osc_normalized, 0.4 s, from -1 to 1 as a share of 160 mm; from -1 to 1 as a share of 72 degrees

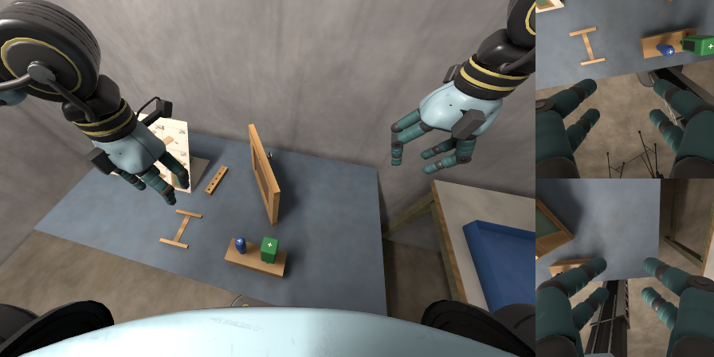R 362 -271 450, 1 0 -100, -35 -94 0, 36, tips 19 -26 131, 19 26 131, -19 27 131, -19 -26 131. L 321 197 419, -1 -1 -100, -43 -90 1, 56, tips 19 36 131, 19 -36 131, -19 -36 131, -19 36 131. Base. Head 0 55. Camera 125 0 719, 57 0 -82, 0 -100 0

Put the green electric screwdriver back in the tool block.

[0.000, 0.003, 0.000, 0.000, 0.000, 0.000, 0.36, 0.000, 0.000, 0.000, 0.000, 0.000, 0.000, 0.000, 0.000, 0.000, 0.000, 0.000, 0.000, 0.153, 0.322, 0.132, -0.005, 0.000, 0.441, 0.00, 0.000, 0.000, 0.000, 0.000, 0.000, 0.000, 0.000, 0.000, 0.000, 0.000, 0.000, 0.000, 0.000, 0.000, 0.000, 0.000, 0.000]
